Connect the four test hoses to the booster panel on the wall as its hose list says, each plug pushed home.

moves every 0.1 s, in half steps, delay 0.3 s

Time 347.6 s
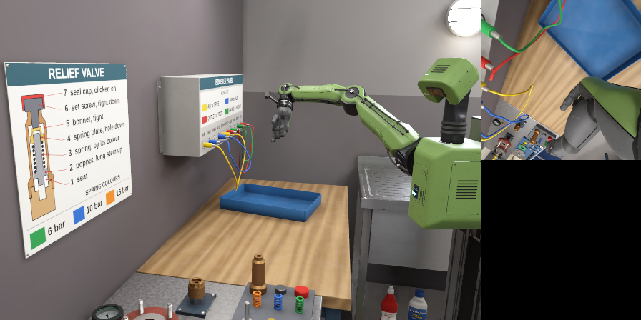C512 R533557657471515405500599515038t515510624i515583626m506544574r490540566e609528657

done
